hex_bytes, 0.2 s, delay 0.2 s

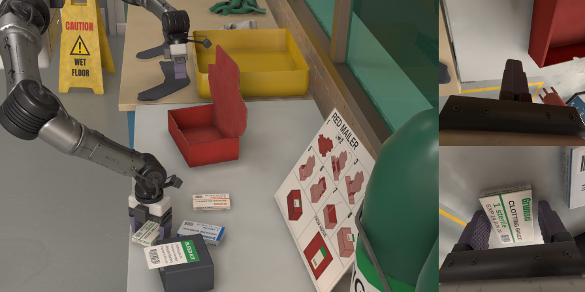R -165 1013 1328, 0 100 0, 89 0 -45, 72. L -121 878 1991, 9 95 -29, 11 -30 -95, 0. Camera 1827, 0 50 87, 100 -1 0

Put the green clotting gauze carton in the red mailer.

7FD8038008008008004C9800800800800800800FEE
